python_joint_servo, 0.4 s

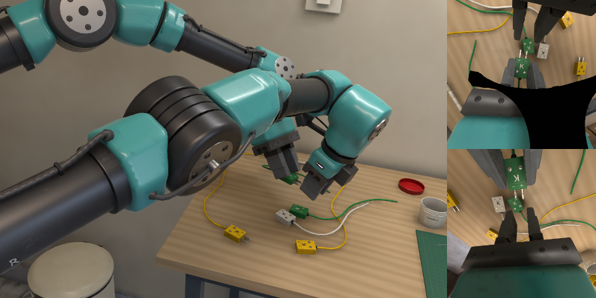R joints -14 77 30 0 77 -89, 831 -24 70, -7 33 -94, 97 23 1, 22. L joints -9 65 53 18 54 -81, 819 49 75, 11 -59 -80, -98 -19 1, 24. Camera 247 -541 537, 50 73 -46, 84 -54 6
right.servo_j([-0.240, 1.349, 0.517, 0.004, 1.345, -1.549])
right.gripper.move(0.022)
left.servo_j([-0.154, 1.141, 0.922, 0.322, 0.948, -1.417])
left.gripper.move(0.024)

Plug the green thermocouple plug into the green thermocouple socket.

right.servo_j([-0.243, 1.420, 0.427, -0.034, 1.432, -1.749])
right.gripper.move(0.033)
left.gripper.move(0.012)
